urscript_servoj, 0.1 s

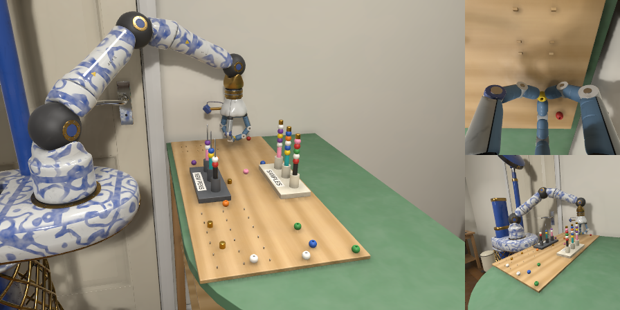R joints -51 49 -36 76 29 64 -48, 546 277 25, 0 -1 -100, 49 87 0, 11, tips 0 -14 132, 12 6 132, -11 7 132. Torso joints 488. Base. Camera 275 -876 446, 21 90 -37, 97 -22 1
servoj([-0.8840, 0.8501, -0.6198, 1.3241, 0.4987, 1.1208, -0.8421])
rq_move(236)
set_thumb([0.000, -0.014, 0.132])
set_index([0.012, 0.006, 0.132])
set_middle([-0.011, 0.007, 0.132])
set_torso([0.488])
set_base([0.000, 0.000, 0.0000])

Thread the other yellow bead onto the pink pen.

servoj([-0.9055, 0.7331, -0.6538, 1.4561, 0.4644, 1.1106, -0.8855])
rq_move(255)
set_thumb([0.000, -0.011, 0.130])
set_index([0.007, 0.004, 0.129])
set_middle([-0.008, 0.005, 0.129])
